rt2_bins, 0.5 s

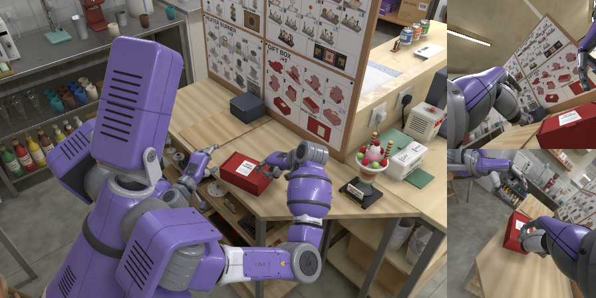R 525 -37 957, 1 9 -100, 3 100 9, 0, tips 32 78 94, 29 110 122, 5 40 64, -10 38 58. L 431 145 995, 86 26 -44, -39 -22 -90, 41, tips 15 -8 125, 15 -85 126, 7 -43 74, -10 -40 66. Base. Camera -83 -570 1800, 46 60 -66, 76 -65 -6

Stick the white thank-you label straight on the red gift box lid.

0 138 72 146 128 128 128 255 128 128 128 128 128 128 128 128 128 128 128 128 128 128 128 128 128 128 146 128 128 128 128 128 128 128 128 128 128 128 128 128 128 128
